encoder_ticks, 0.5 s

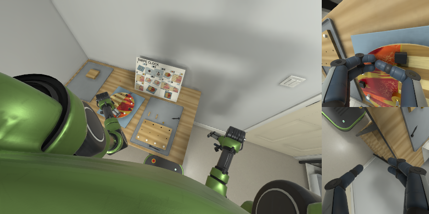R joints 11 -14 110 -14 -102 -69, 385 -252 978, 24 35 -91, 52 74 42, 56, tips 0 -37 145, 12 36 147, -12 36 147. L joints 47 6 77 -6 -69 -156, 351 493 903, -14 -40 -91, 31 85 -43, 0, tips 0 8 129, 12 -9 131, -12 -7 131. Torso joints 842. Base. Camera 93 23 1828, 43 16 -89, 34 -94 0
2177,1891,3300,1890,888,1267,56,0,-37,145,12,36,147,-12,36,147,2585,2112,2930,1981,1259,278,0,0,8,129,12,-9,131,-12,-7,131,842,0,0,2048

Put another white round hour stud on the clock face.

2177,1891,3299,1891,888,1267,56,0,-37,145,12,36,147,-12,36,147,2584,2113,2923,1980,1264,279,17,0,21,129,12,-20,131,-12,-20,131,842,0,0,2048
